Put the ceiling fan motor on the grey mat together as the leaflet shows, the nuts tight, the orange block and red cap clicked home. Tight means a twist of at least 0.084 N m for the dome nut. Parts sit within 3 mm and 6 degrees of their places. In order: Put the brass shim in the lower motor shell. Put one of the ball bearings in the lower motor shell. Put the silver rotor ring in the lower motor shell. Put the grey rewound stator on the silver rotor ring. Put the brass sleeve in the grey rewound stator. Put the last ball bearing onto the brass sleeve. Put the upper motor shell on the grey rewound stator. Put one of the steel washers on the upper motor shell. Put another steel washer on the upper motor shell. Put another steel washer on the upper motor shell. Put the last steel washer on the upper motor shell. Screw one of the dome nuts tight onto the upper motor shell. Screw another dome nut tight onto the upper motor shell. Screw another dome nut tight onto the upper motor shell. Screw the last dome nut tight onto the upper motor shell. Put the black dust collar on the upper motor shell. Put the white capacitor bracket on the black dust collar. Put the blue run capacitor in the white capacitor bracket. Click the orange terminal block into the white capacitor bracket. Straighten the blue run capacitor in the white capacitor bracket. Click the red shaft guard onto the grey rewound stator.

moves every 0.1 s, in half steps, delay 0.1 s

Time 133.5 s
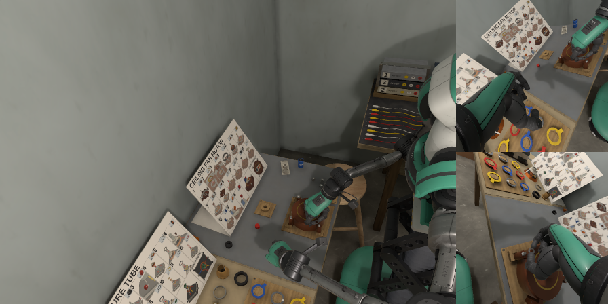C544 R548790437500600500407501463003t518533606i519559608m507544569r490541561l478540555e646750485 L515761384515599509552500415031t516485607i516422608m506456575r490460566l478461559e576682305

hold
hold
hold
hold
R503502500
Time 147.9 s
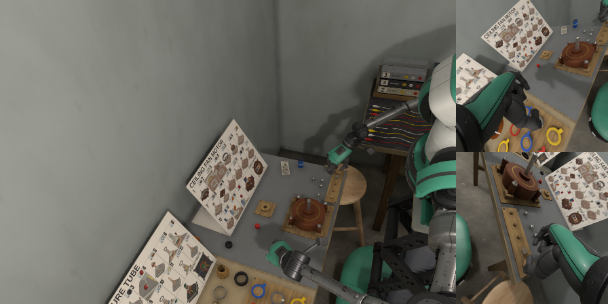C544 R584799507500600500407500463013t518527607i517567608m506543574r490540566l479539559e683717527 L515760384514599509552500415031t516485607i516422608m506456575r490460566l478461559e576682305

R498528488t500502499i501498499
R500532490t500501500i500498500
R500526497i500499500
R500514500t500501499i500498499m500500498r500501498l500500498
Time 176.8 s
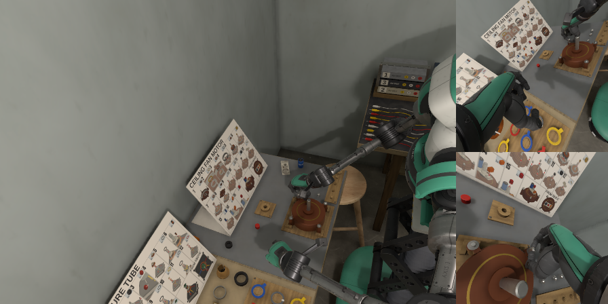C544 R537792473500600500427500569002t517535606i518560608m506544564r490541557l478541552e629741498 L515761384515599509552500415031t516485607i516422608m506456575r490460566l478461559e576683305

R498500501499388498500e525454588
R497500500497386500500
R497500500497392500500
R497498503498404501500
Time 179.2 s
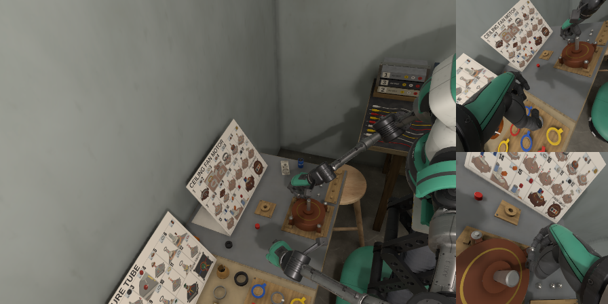C544 R537793474500600500428500570001t518536606i518559608m506544564r490541557l478541551e630738504 L516760384514599509552500415031t516485607i516422608m506456575r490460566l478461559e576682305

R499498498502476499500t500499500i500500501m500499501r500500501l500499501
R497498500500418500500i500501500
R498500501498396501500t500498500i500502500e533464586
R498500501497390500500i500501499
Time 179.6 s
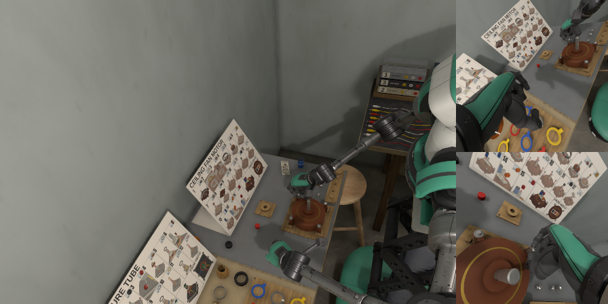C544 R537792473500600501414500552003t518534606i518561609m506543564r490541558l478540552e630738505 L515761384515599509552500415031t516485607i516422608m506456575r490460566l478461559e576682305

R498500501499388498500
R497498500498394501500
R498498501498406501500
R497498503497414500500
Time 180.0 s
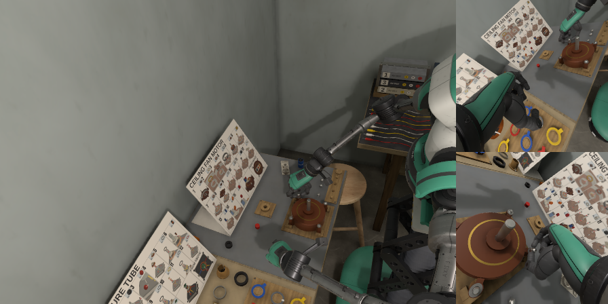C544 R537793473500600501403501475004t518533606i518561608m506543565r490541558l478540552e632727520 L515760384514599509552500415031t516485607i516422608m506456575r490460566l478461559e576683305

R497498503497420500500m500500501r500500501l501500501
R497498503497422500500m500500503r500500502
R497500500497424500500i500497500m500500510r500499508l501499507
R496498498497434500500t500502499i500498499m500500508
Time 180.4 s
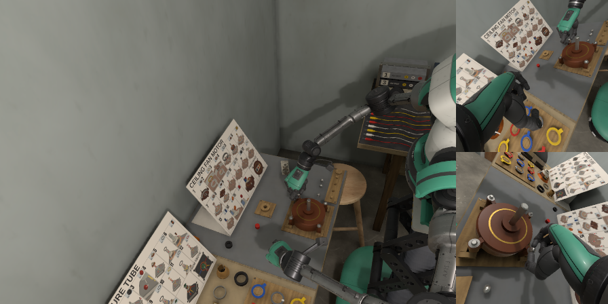C544 R536793473500600501434501425004t518533606i518561608m506543567r491541559l479540553e625718523 L515760384514599509552500415031t516485607i516422608m506456575r490460566l478461559e576683305

R497498497498448501500t500507497i501494497m500501503r499500503l500500503
R499498498498470501500t501512495i502491495m500500497r499500497l500500498
R500498497500488500500t501512495i502490495r500500497
Rm500500497r500500497l501500498
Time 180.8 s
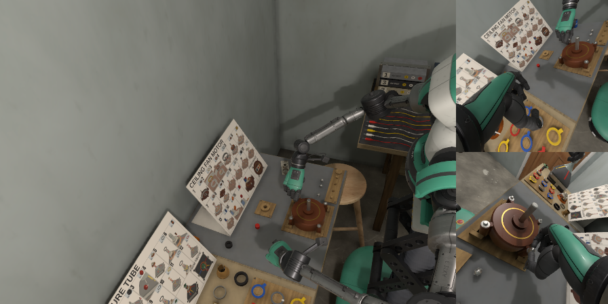C544 R536792473500600500460500408001t518535606i518559607m507543571r490540563l479539557e619719519 L515761384515599509552500415031t516485607i516422608m506456575r490460566l478461559e576683305

Rt501512494i502489494m500500497r500500497l501501498
R502500499500504500500m500500497l500501498
R502500499500520500500m500500497r500501497l500500498
R500500500502540499500m500500497l500500498
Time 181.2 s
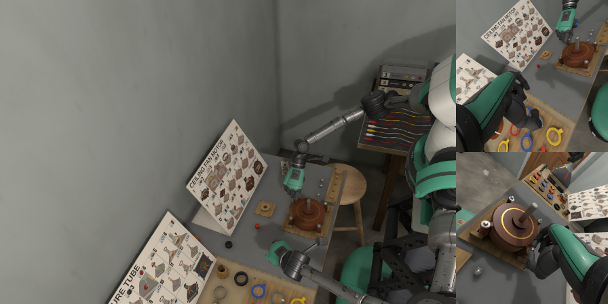C544 R536792473500600500458500409001t518535606i518559608m507543567r490540560l479540554e619719519 L515761384515599509552500415031t516485607i516422608m506456575r490460566l478461559e576683305

R503502500502560499500
R503502500500572500500m500501498r500501498l500501498e544512516
R504500499500578500500
R503500497500580500500e539534494
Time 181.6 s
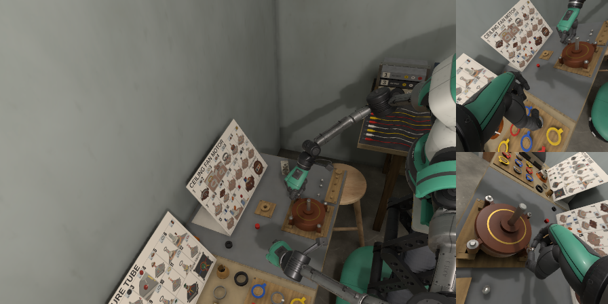C544 R536792474501600500423501437001t518535606i518559608m507544564r490542557l479541552e626720523 L515760384514599509552500415031t516485607i516422608m506456575r490460566l478461559e576683305

R503500497501580502500m500501499r499501499l500501499
R503500497503588500500
R503500497502602499500
R503500497501612502500
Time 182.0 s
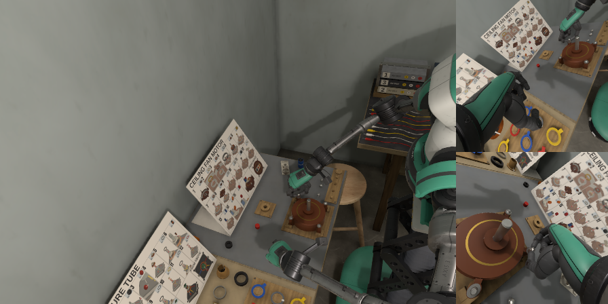C544 R536792474501600500400501494002t518536606i518559608m507545563r490543556l478542551e633728519 L515760384515599509552500415031t516485607i516422608m506456575r490460566l478461559e576683305

R503500497503614500500e483552419
R503500497503612500500
R503500497503610500500t501511494
R502500499502556499500t500505497i501495497
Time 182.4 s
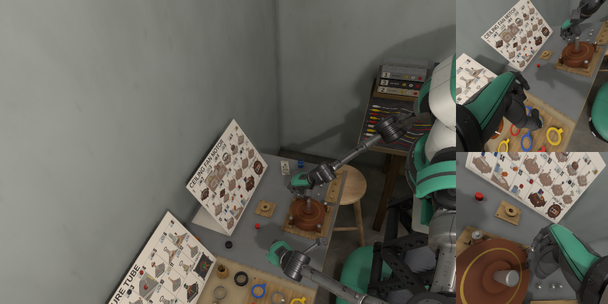C544 R537792474500600500428500569002t518536606i518559608m507545563r489543556l478542551e631739503 L515760384514599509552500415031t516485607i516422608m506456575r490460566l478461559e576683305

R500500500502476499500t500499500i499500500e506492523
R498500501500420500500i500501500
R498500501498396501500t500498500i500502500
R498500501497388500500e526452587
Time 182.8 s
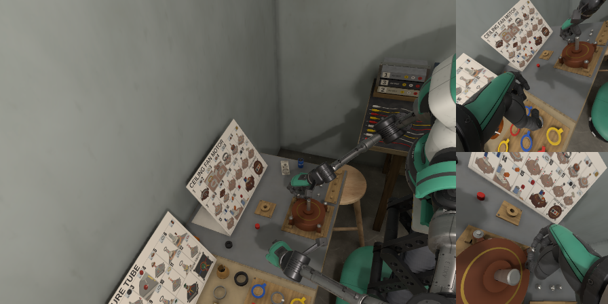C544 R537793473500600501415500552004t518534606i518561608m507545563r489543556l478542551e631739503 L515761384515599509552500415031t516485607i516422608m506456575r490460566l478461559e576683305

R498500501499386498500
R497498500498394501500
R497498500497406503500
R497498503497414500500
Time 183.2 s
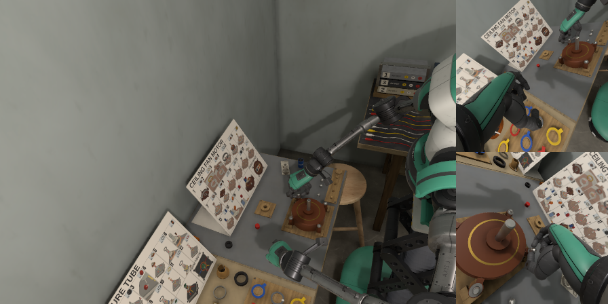C544 R537793473501600501403501475005t518533606i518562608m507545563r489543556l478542551e633728519 L515761384514599509552500415031t516485607i516422608m506456575r490460566l478461559e576683305

R497498503497418500500
R497498503498420501500e456466502
R496498501498424501500i500497500m500499511r501498510l501497509
R496496498497434500500i501495500
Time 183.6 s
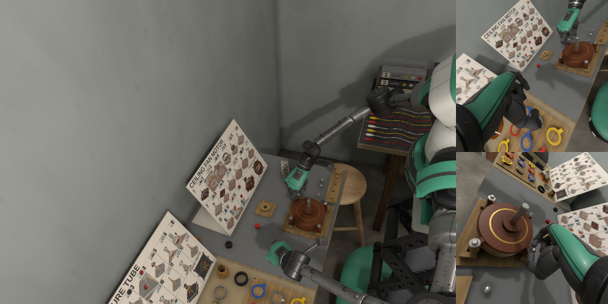C544 R536793473500600502434501425005t518533606i518562608m507545563r490542556l478542551e625719523 L515760384514599509552500415031t516485607i516422608m506456575r490460566l478461559e576683305

R499498496497452500500t500502500i500498499
R499498498498492501500t501508497i501495497m499500500r499500500l500501500
R501500502500532500500t501513494i501492495m500500497r500500497l501500497
R503500503502560499500i502491494r500500497l501500497
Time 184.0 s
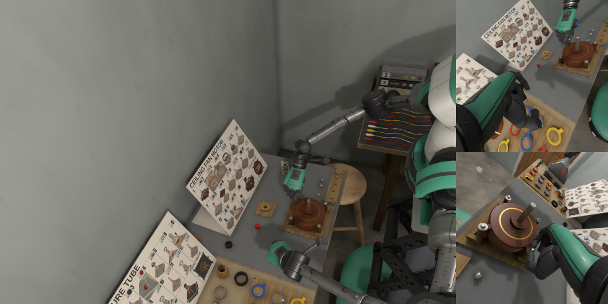C544 R536792473500600500451500413002t518534606i518559607m506544572r490541565l479539559e620719519 L515761384515599509552500415031t516485607i516422608m506456575r490460566l478461559e576683305

R503500500502572499500t500508496i501494496m500500497r500500497l501500497e543516515
R504500499500578500500t501509495i502492495m500500497r500500497
R504500499500582500500t501510495i502491495m500500497l500500498
R503500497500584500500i502490494m500500497r500500497l500500498
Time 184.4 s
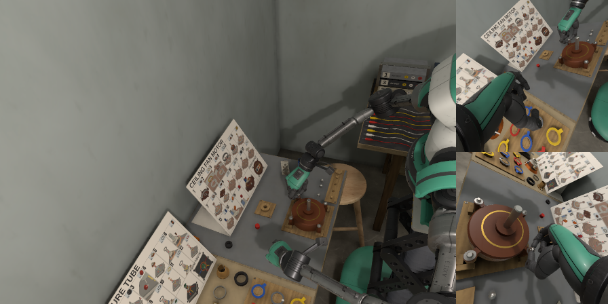C544 R536793474501600501413501450001t518535606i519560607m506544568r490540561l479539555e628721523 L515761384515599509552500415031t516485607i516422608m506456575r490460566l478461559e576683305

R503500497501594502500t501511495i502488494m500500497l500500498
R503500497503606500500t501511494m500500497r500501497l500501498
R503498497503612500500m500500497
R503500497503614500500
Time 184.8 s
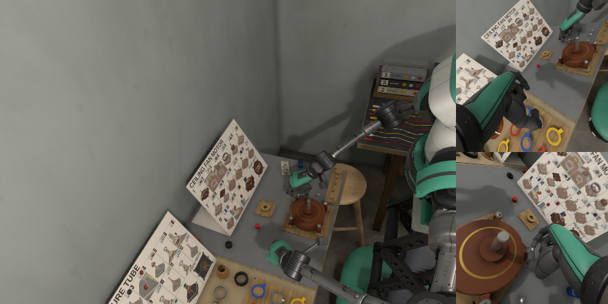C544 R537792474501600500402501519001t518536606i519559608m506544565r490541558l479540552e634732516 L516760384514599509552500415031t516485607i516422608m506456575r490460566l478461559e576683305

R503500497503612500500m500501499r499501499l500501499
R502500496503604500500t500510495i501490494e456526410
R500500497502540499500t500504498i500496498r500500499
R499500498502462499500t500499500i501500500m500499500r501499500l500499501
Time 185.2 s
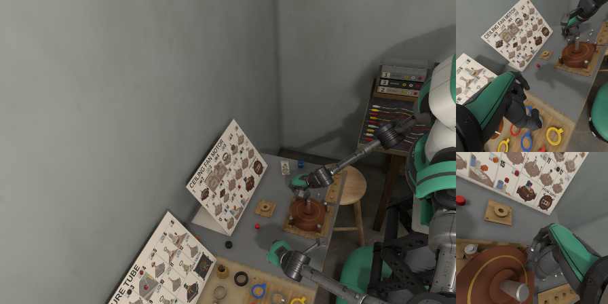C544 R537792473500600500441500581001t518536606i518559608m506545563r490542557l478541551e629741497 L515760384514599509552500415031t516485607i516422608m506456575r490460566l478461559e576683305

R498500501500412500500i501501500
R500498503498394501500t500498500i500502500r500500501
R498498501497388500500e522448588
R497500500499388498500t500499500
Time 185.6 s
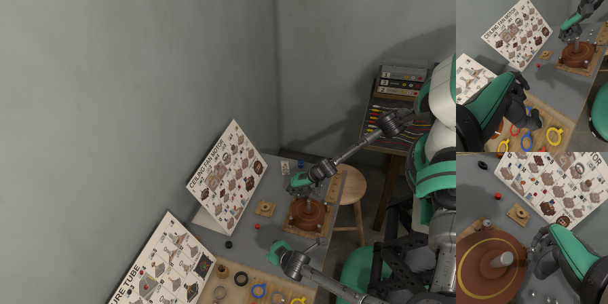C544 R537792474500600501404500529004t518534606i519562608m506544563r491541557l478540552e633737508 L516760384514599509552500415031t516485607i516422608m506456575r490460566l478461559e576683305

R497500500498396501500
R498500501497406500500
R498498504497412500500
R495498504497418500500m500500503r500500502l501500502
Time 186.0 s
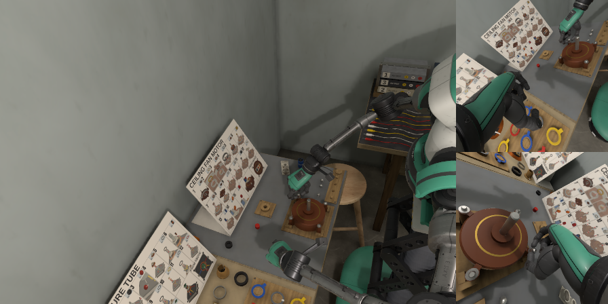C544 R537793473501600502410502457005t518533606i519562608m506544563r490541558l478540552e631725521 L515761384515599509552500415031t516485607i516422608m506456575r490460566l478461559e576683305

R496498501498420501500m500500506r500498503l500500503e456474497
R496498498498426501500t499505500i500495500m500500511r500499508l501499507
R499498498497436500500t499500500m500500508
R500498497497464500500i500495500
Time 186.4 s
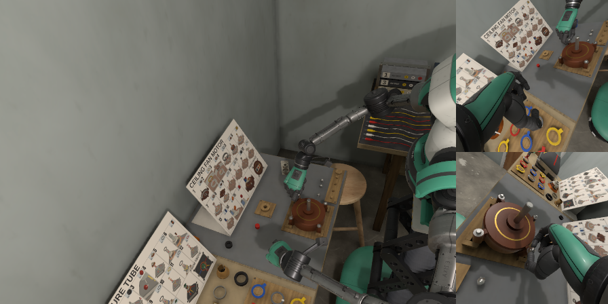C544 R536792473500600501447501415003t518534607i518560608m507543572r491540563l479539558e623719521 L515761384515599509552500415031t516485607i516422608m506456575r490460566l478461559e576683305

R500500500500506500500t500504497i500497497l500501500
R501500502502540499500t501510495i501493495m500500497r500500498l500500498
R503500503500562500500t502514493i502490493r500500497l500500497
R504498502500574500500t502512494m500500497l501500497
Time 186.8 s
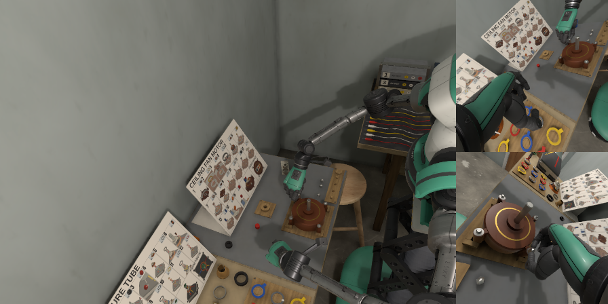C544 R536793473500600501434501425002t518534606i518559608m507543572r491540564l479539558e624719522 L515760384515599509552500415031t516485607i516422608m506456575r490460566l478461559e576683305

R504498499500578500500t501512494i502488493m500500497r500500497
R503498497500578500500m500500497r500500497l501501498
R505498496500580500500m500500497l500500498
R505500496500592500500m500500497r500500497l500500498
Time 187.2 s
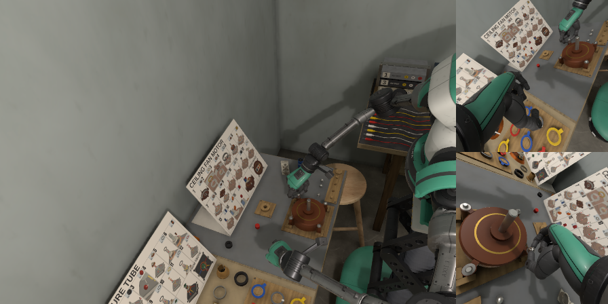C544 R536793474501600500406501466001t518535606i518559608m507543568r491540561l479540555e629721523 L515761384515599509552500415031t516485607i516422608m506456575r490460566l478461559e576683305

R503500497503604500500
R503498497503612500500m500500497r499501497l500501498
R503498497503614500500
R503498497503612500500e463540409
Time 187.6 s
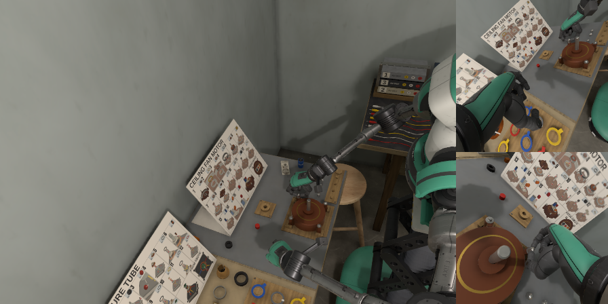C544 R537793474500600500409500541001t518535606i518559608m507544565r490540558l479540553e632734513 L516760384515599509552500415031t516485607i516422608m506456575r490460566l478461559e576683305

R503498497503600500500t501509496i502490494m500501499r500501499l500500499
R502498499502532499500t500503499i501496498
R499498498502456499500t500499500i500501500m500500501r500500501l500500501
R498498501500408500500t500498500i500501500r500499501
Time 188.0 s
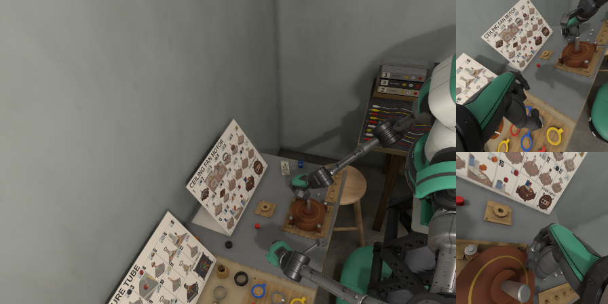C544 R537793474500600500434500575001t518535606i518559609m507544564r490541557l478541552e627739499 L515761384515599509552500415031t516485607i516422608m506456575r490460566l478461559e576683305

R498500501499392498500t500498500i500502500e530458586
R498500501499388498500
R499500498497388500500t500499500
R497498500497398500500
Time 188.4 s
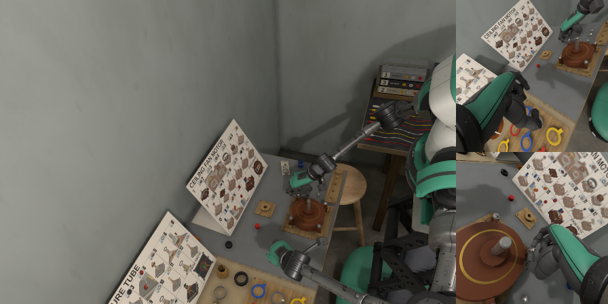C544 R537793473501600501400501507004t518533606i518561609m507544565r490540558l478541553e633732515 L516760384514599509552500415031t516485607i516422608m506456575r490460566l478461559e576682305

R497498503498410501500i500501500m500500501r500500501l501499501
R497498503498416501500i500501499m500499505r500500502l500500502
R497500503497420500500i500500499m500500506r500501504l500500503
R496498501497422500500m500500506r500500504l500500503
